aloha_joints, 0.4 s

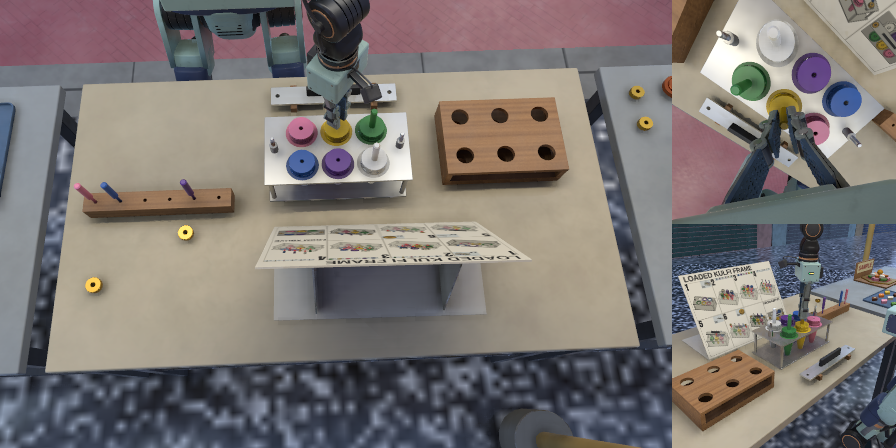R joints -22 23 17 121 -11 37 -8, 359 238 160, 1 0 -100, 80 -60 0, 11. Torso joints 405. Base. Camera 866 207 1022, -32 2 -95, 5 100 1
[-0.377, 0.402, 0.289, 2.111, -0.189, 0.646, -0.134, 0.08, 0.405, 0.000, 0.000, 0.000]

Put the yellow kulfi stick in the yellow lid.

[-0.378, 0.405, 0.288, 2.113, -0.191, 0.642, -0.132, 0.17, 0.405, 0.000, 0.000, 0.000]
